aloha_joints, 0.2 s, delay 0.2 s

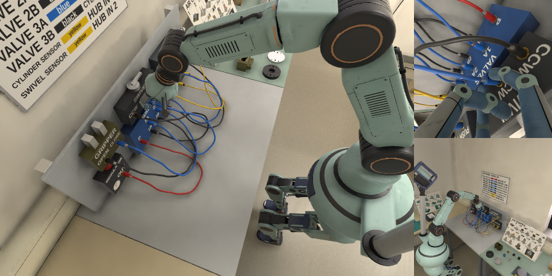R joints -5 23 83 -5 39 8, 630 40 203, 42 -1 -91, 91 0 42, 29, tips 0 29 102, 17 9 147, -17 10 147. Torso joints 216. Base. Camera 312 435 787, 17 -49 -86, -94 -34 1
[-0.081, 0.404, 1.455, -0.086, 0.678, 0.133, 0.20, 0.000, 0.029, 0.102, 0.017, 0.009, 0.147, -0.017, 0.010, 0.147, 0.216, 0.000, 0.000, 0.000]

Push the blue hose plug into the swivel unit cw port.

[-0.082, 0.383, 1.495, -0.089, 0.661, 0.137, 0.20, 0.000, 0.029, 0.102, 0.017, 0.009, 0.146, -0.017, 0.010, 0.147, 0.216, 0.000, 0.000, 0.000]
